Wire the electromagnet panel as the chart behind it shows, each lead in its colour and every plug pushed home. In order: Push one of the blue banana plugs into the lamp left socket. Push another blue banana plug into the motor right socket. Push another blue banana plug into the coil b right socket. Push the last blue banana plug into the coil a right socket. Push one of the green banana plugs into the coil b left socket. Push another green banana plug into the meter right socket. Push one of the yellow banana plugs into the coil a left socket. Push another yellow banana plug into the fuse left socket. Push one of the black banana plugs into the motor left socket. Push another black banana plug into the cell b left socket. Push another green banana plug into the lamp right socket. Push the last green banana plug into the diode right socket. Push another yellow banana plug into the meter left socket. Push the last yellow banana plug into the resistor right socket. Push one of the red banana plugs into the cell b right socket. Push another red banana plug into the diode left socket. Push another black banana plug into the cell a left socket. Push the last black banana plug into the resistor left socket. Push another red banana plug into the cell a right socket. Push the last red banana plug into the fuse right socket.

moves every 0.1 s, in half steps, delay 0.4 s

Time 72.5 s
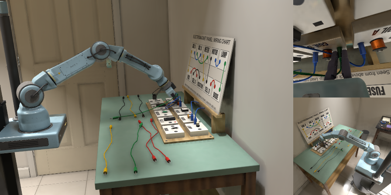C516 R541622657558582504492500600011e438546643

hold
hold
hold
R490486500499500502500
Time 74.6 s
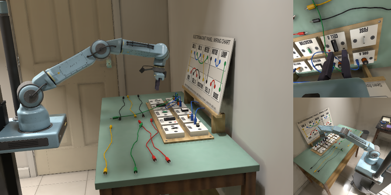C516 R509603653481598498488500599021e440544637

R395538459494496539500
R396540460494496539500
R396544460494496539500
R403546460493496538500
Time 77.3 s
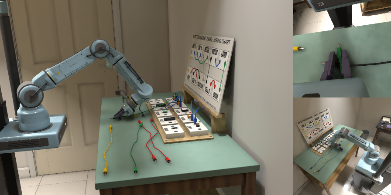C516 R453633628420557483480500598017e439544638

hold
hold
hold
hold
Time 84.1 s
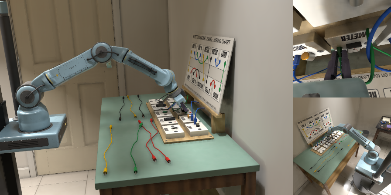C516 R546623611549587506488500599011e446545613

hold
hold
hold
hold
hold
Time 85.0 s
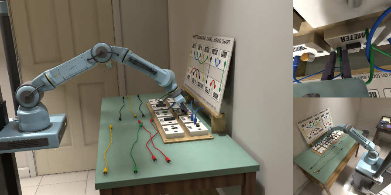C516 R546623611549587506488500599016e447545612

R471442505500504500500e468448520
R462434508499508502500
R465438508499518504500
R472452513500530510505
R477464515501532518500
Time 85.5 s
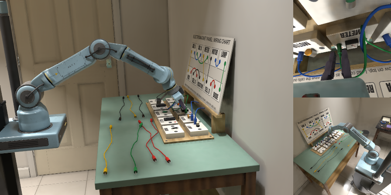C516 R543618611549587506488500599016e444541613

R479468516501530524500
R478474521503528528500
R477476528505528529500
R476476532506528528500
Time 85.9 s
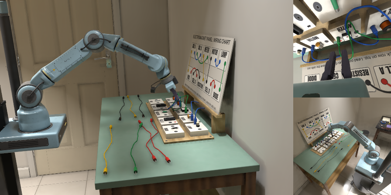C516 R536605613545589498505499600019e437532621

R474480538507528526500
R469484547509528528500
R469486552510528526500
R466492558513528526500
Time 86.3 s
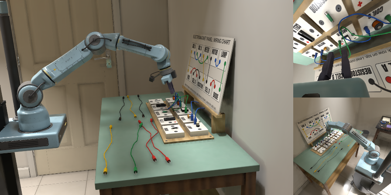C516 R531599618526596494526499597021e437534628

R464494566514526524500
R460498575514526524500
R458502584515528525500
R454508592517528524500
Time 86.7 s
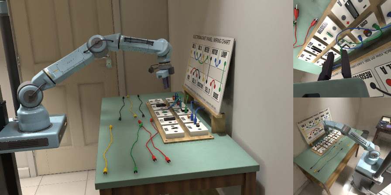C516 R524595628507600497546500589021e439539630

R452512598519528521500
R450514601519526518500
R450516603519526518500
R450522603519524518500
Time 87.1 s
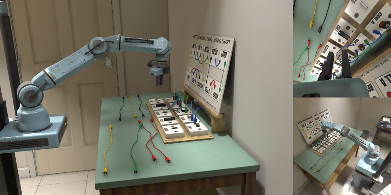C516 R516595643492599506561500579021e439541634

R451524602519524515500e474496545
R452524600518524512500e470496550
R453526603518522512500
R452530600518522512500
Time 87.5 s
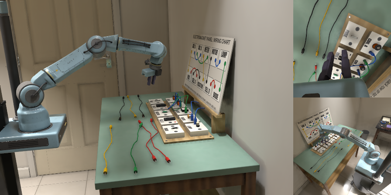C516 R504598667480595525577500564021e435540642

R452532600520522511500
R454532599519522508500
R456534596519522508500
R456536596519522508500
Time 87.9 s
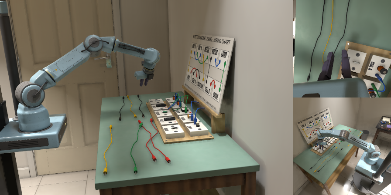C516 R494604689476588541587500549021e429539651

R456538596521522506500
R455542597523524506500e468514543
R457542591525526504500
R464540576523522503500
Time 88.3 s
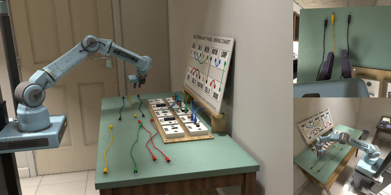C516 R483611710479579557594500534021e423539660

R472534560522518502500
R482530545517512501500
R486524533513504500500
R493518518507500501500
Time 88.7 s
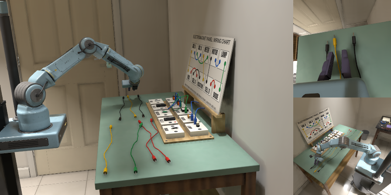C516 R474620731487567573599501517021e416542669

R498512506504500501500
R499506502
hold
hold
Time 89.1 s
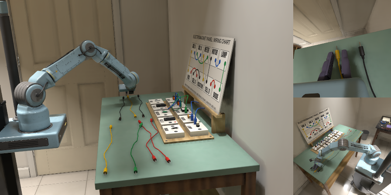C516 R470626740492558581599500510021e415546672

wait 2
R490506500498498499496
R481514498498494499500
R486518499
R497518497
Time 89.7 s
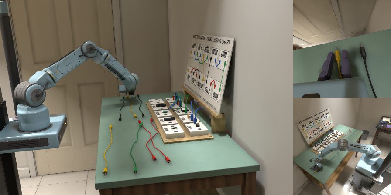C516 R470627740491557582599500510021e416548673

R498516499
R497514500
R497512500
R498510499
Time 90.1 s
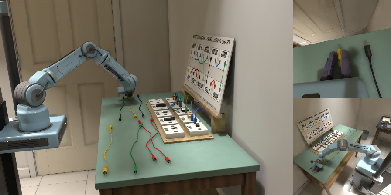C516 R467630740490558581599500513017e415548673

hold
R500504500500500500500
R500504500500500500483
hold
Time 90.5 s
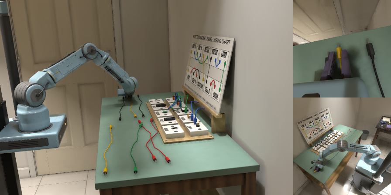C516 R467633740490558581599500513017e416550673

hold
hold
hold
hold
hold
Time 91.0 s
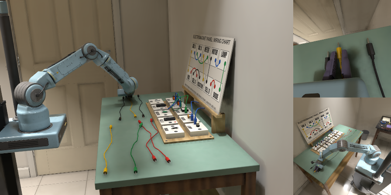C516 R467633740490557581599500513012e416550673

hold
R507494495496496499500
R512484492491492498500
R518476487487486497500
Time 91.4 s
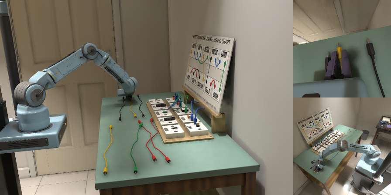C516 R467633740490557581599500513011e416550673

R522480482481482498500
R531480474475478496500
R538478469475474493500
R543476463475474490500
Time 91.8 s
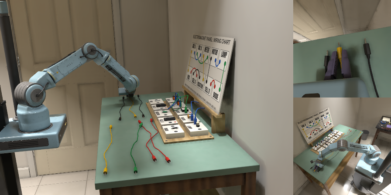C516 R468631738487561578599500517011e417549673

R544478456475474490500
R540478450475474490500
R538478443476474488500
R531478440477474487500
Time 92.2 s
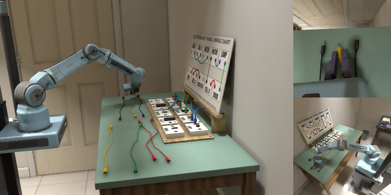C516 R475626732478574563594500534011e419551671

R529480436476474486500e509502492
R529482436477474484500
R529484439480474484500
R533482440480472484500
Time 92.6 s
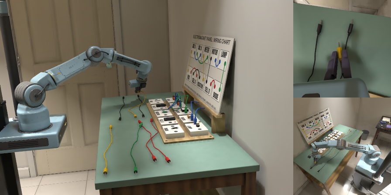C516 R484621721474586543586500551011e425555668

R538484443479474481500
R541488449481474479500
R542488451482474478500
R544490456482474478500
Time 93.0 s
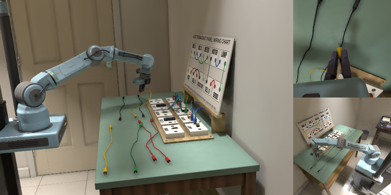C516 R490617707479595524574500567011e427554665

R545488460485474477500
R547492464486474476500
R544494468486474476500
R541494474487474474500
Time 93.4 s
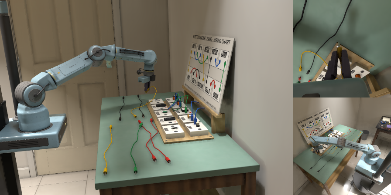C516 R499614696491599507559500581011e429554663

R542496477490474474500
R542498483490474474500
R544500487491476472500
R545500492494474472500
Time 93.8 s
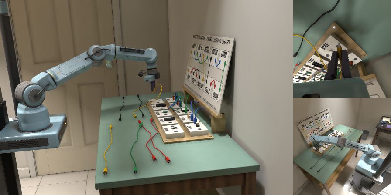C516 R509612689508600496542500591011e429554662

R544502497496474473500
R546504504496474473500
R545506508497476472500
R538506507499480473500
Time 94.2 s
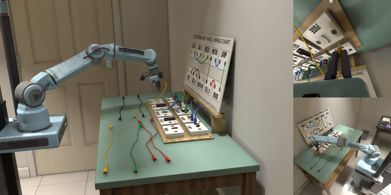C516 R519612685528596493523500597011e428552663

R531506507500484477500
R528510507501490483500
R525516504500494490500
R516516503501498496500
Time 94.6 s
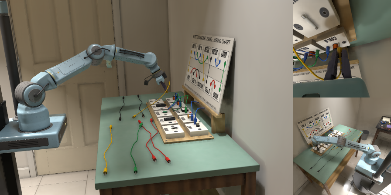C516 R529613686548588497504501600011e428552663

R507512501501500498500
hold
hold
hold
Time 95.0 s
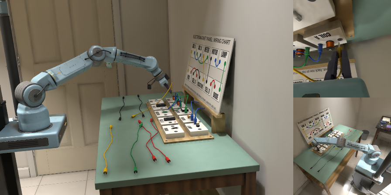C516 R534615687557582501497501600011e429554663

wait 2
R504502501
R510502503
R512504502
R510506500
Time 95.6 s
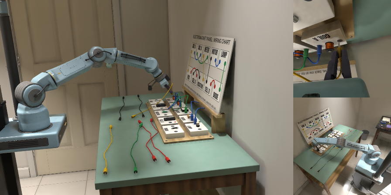C516 R535616687557582501497500600011e430556663

R507508501
R503510500
R500510500
R500510500
